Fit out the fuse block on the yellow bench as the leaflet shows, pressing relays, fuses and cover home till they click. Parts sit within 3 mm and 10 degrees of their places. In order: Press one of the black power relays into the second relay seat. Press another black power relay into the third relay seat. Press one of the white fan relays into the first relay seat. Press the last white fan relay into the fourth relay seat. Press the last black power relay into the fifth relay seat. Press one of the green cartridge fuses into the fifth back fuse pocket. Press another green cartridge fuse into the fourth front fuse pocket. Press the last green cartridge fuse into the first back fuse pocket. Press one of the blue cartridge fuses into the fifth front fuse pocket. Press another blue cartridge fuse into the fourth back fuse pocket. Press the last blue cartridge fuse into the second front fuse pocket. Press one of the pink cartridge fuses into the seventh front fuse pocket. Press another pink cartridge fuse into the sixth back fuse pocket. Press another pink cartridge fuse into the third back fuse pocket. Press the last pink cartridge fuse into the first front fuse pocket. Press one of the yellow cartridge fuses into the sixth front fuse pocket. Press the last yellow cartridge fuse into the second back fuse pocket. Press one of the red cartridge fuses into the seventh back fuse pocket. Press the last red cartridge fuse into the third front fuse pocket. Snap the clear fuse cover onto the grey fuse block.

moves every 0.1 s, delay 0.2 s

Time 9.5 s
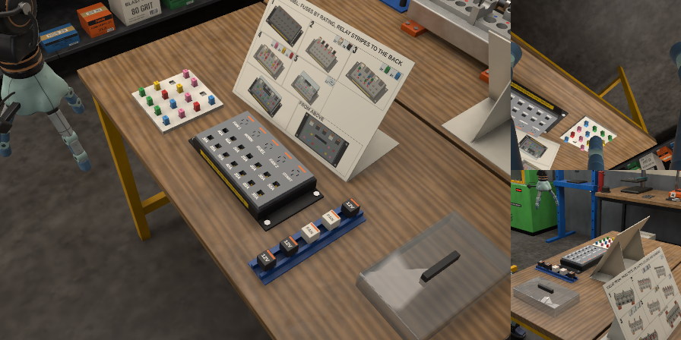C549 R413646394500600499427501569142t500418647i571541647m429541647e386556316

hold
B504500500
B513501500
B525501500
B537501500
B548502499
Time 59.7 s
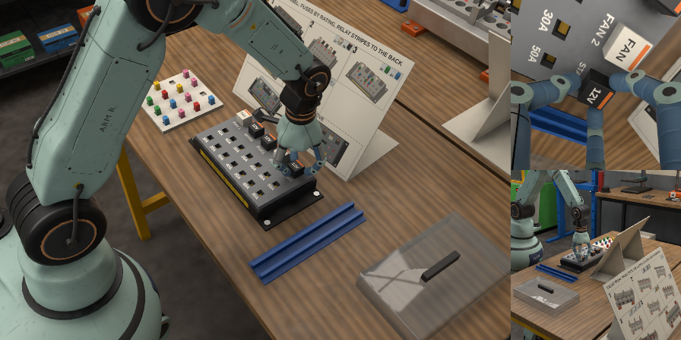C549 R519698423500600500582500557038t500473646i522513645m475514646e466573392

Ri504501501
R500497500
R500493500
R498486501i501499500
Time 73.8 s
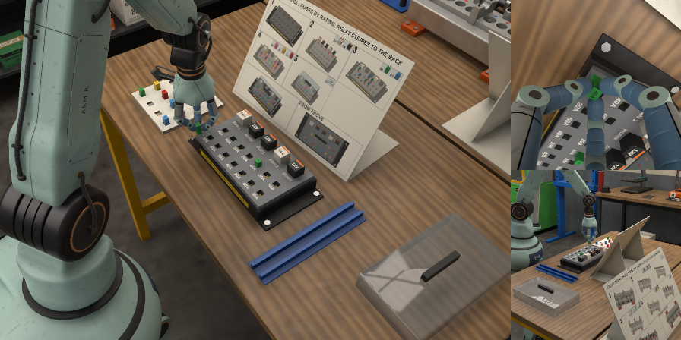C549 R468694449499600501581500558011t500487646i511506647m487507646e444565395

R532503466
R523504476
R514504486
R507503494i489496495
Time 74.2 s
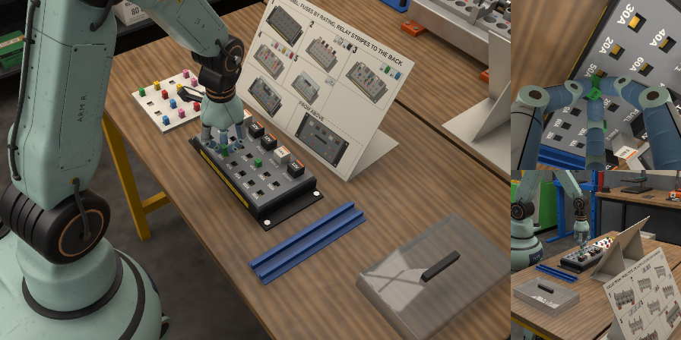C549 R482695433499600501582500557011t500487646i511506647m487507646e447564390

hold
R500500500500501499500
hold
hold
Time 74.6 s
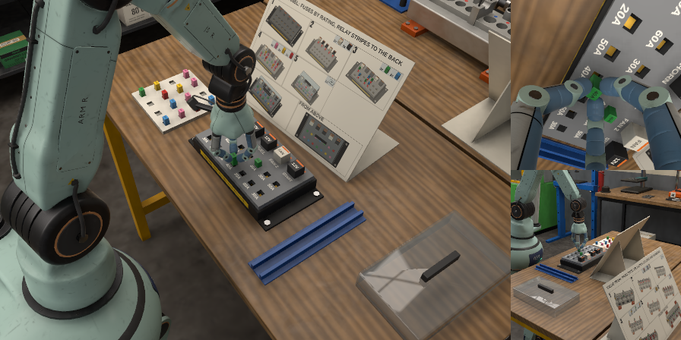C549 R485696431500600500582500557011t500487646i511507647m487507646e448564389

R500500501500499500500
R501501501501497500500
R501502501501495500500
R500504500501496499500
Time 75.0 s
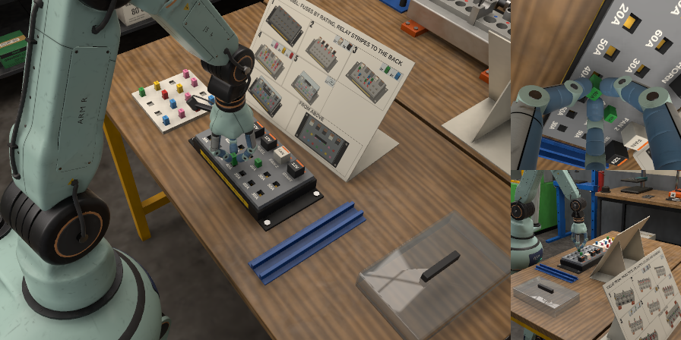C549 R485696431500600501582499558011t500487646i511507647m487507647e448564389

R500504500i491494495
R500504500
R500505500
R501506501
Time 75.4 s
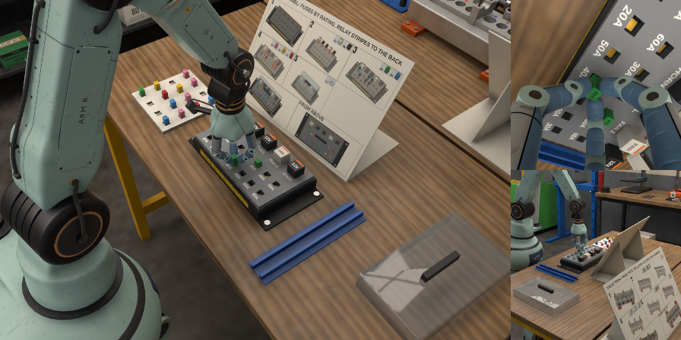C549 R485697431501600502579498561011t500487646i511506647m487507646e449565390

R501505500
R500505500
R500504500
R500503500
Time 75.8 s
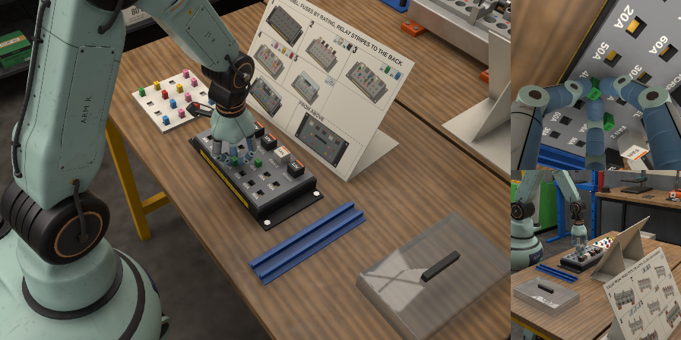C549 R485699431501600502579498561011t500487646i511506647m487507646e450566391

Ri490496495m511496495
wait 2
R501501500t500503499i495498498m505498498
R501500500t500499500i500499500m500499500
Rt500498500i502501500m498501500
R500499500t500496500i503502500m496502500
R500495500
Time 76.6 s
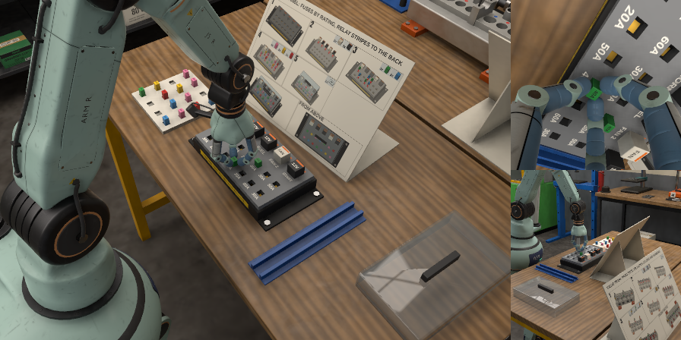C549 R485699431501600502579498561014t500485647i513506647m486507647e450566391

R499489501t500501500i500501500m500501500
R493481507500500501500t500497500i504503500m498502500
R485475516
R476476527t500496500
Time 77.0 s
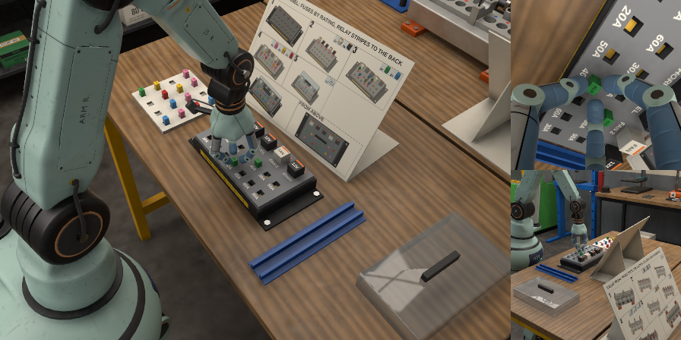C549 R484695432501600502579498561019t500483647i515508647m484509647e447564389

R468480535499501500500
R464486539
R462491541500501501500
R462495542
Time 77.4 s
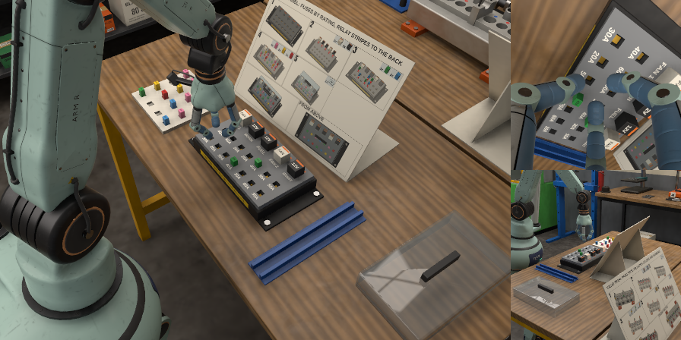C549 R472686446501600501580498560026t500479647i518510647m482510647e441563390

R462497542500501501500
R461499542
R462502542501501501500
R462504542501501501500
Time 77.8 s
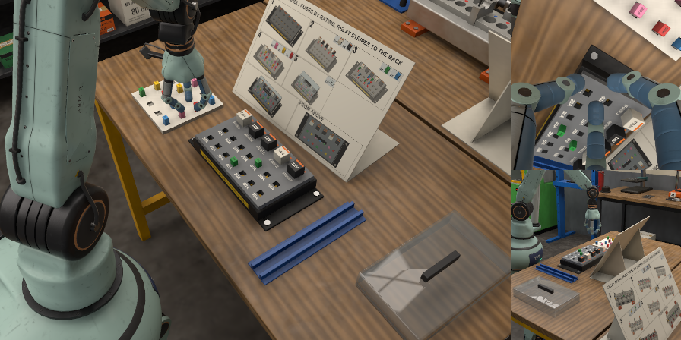C549 R455684465501600500580499559026t500479647i518511647m482510647e438566399

R462506541500501501500
R463509541
R464513541
R464518540501501501500
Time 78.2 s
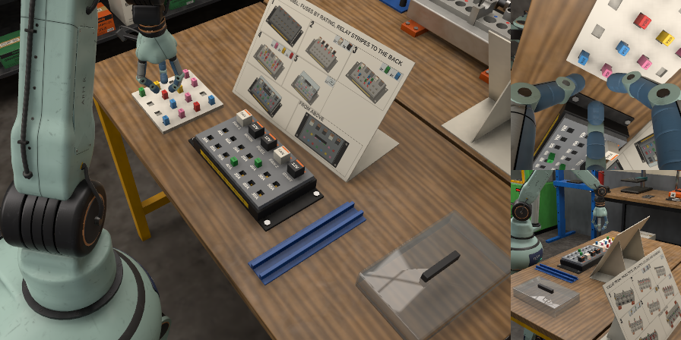C549 R439686483501600500581499558026t500479647i518511647m482510647e433573412

R466522538
R474526530500501501500
R482528521
R490523511
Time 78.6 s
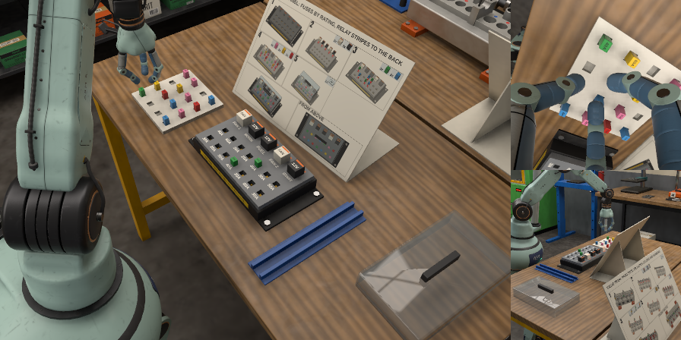C549 R425696499501600499582500557026t500479647i518511647m482510647e428584426

R496516504
R500508501
hold
hold
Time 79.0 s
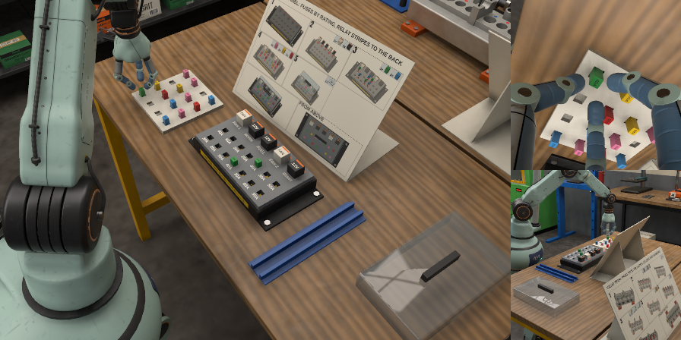C549 R422703502500600499582500557026t500479647i518511647m482510647e426589431

hold
R500503500500498500500
R500507500500497500500
R500510500
R500510500t500505500i495497500m504498500
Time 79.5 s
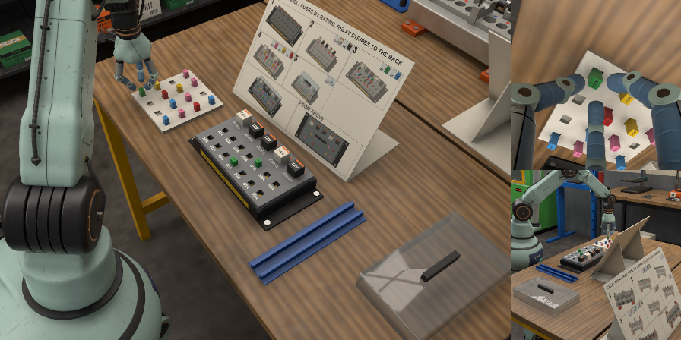C549 R422704502500600500581500559026t500479647i518511647m482510647e426590431

R500507500
R500504500t500505500i495497500m504497500
Rt500505500i495497499m504497500
Rt500505500i495497499m504497500
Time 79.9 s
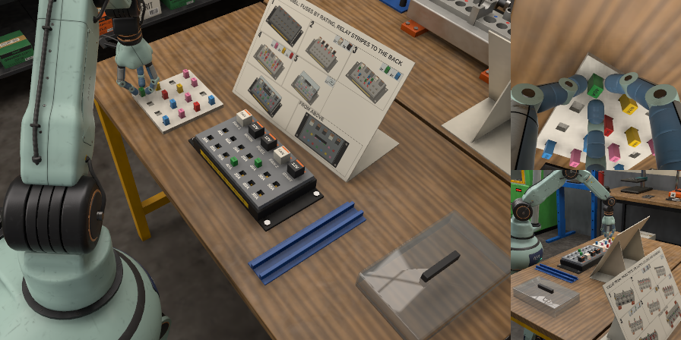C549 R422707502500600500581500559018t500483647i515508647m485509647e426591433

Rt500501500i499499500m501500500
Rt500503498i495497497m505497497
Rt500506496i490495494m509495494
Rt500508496i489494494m510494494
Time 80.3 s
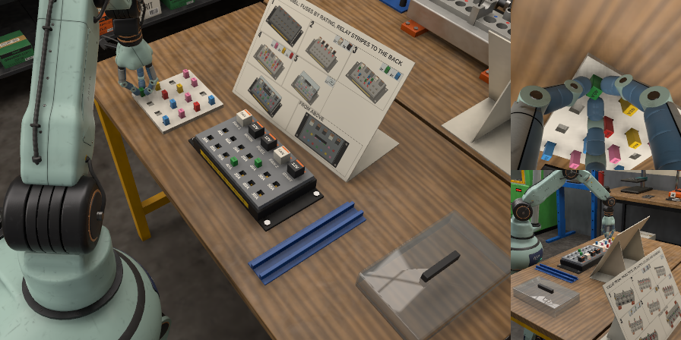C549 R422708502500600500581500559014t500486647i513507647m487508647e426591433

R500499500i491495495m510495495
R500493499t500507497
R503486497
R515480489
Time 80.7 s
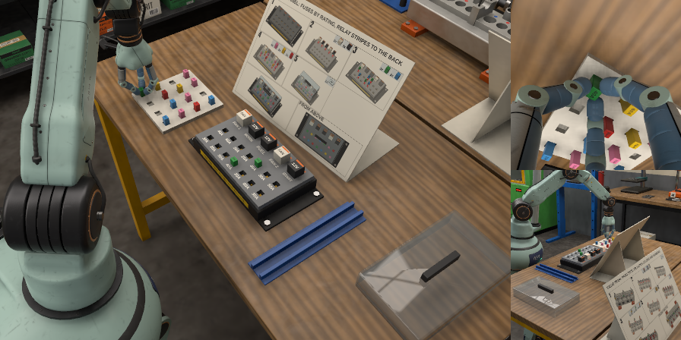C549 R422707502500600500581500559012t500486646i511507646m487507646e426591432

R528478479
R538481472
R543486468500501500500
R544491467
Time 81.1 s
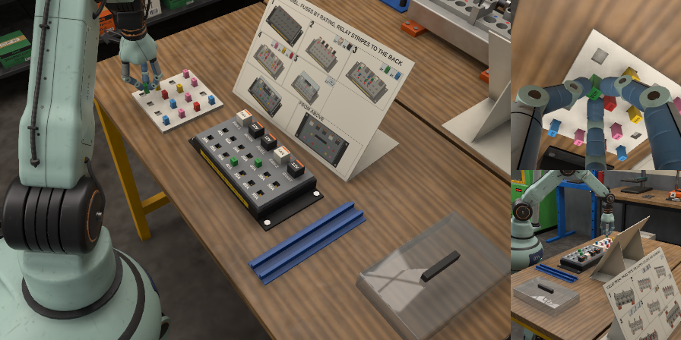C549 R431699495500600500581500559012t500486646i511507646m487507646e432582424

R544494467
R544496467
R544496467499501500500
R545497467
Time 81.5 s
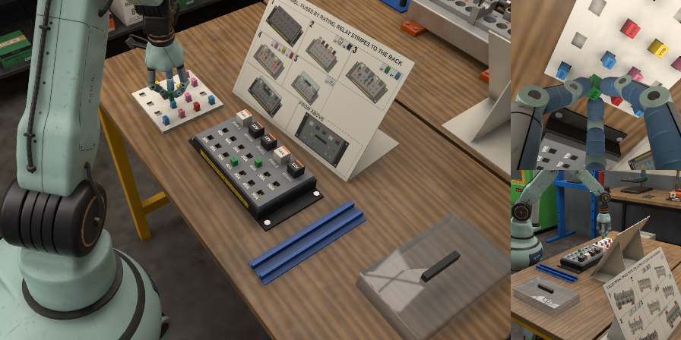C549 R450695481499600501581500558012t500486646i511507646m487507646e439575413

R544499467500501499500
R542501469
R539502471
R528504479
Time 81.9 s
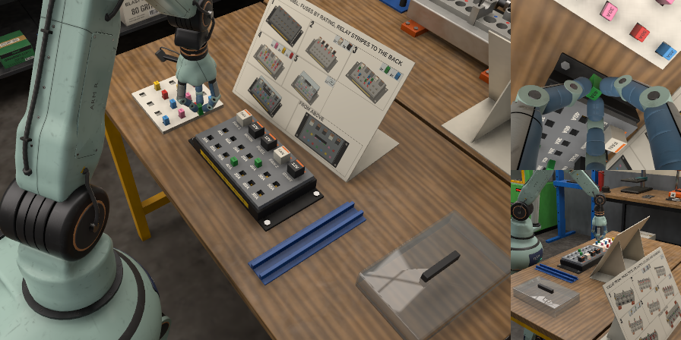C549 R469694466499600501582500557012t500486646i511507646m487507646e446571405

R517504487
R508503494
hold
hold
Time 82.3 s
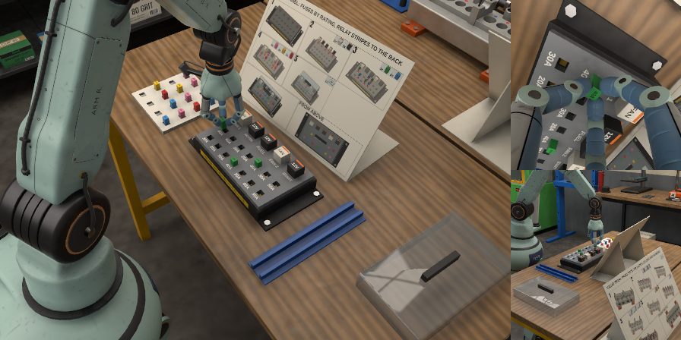C549 R479695458499600501582500557012t500486646i511507646m487507646e449571403

hold
R499501501500499499500
R499502501501495497500
R500503501502494496500
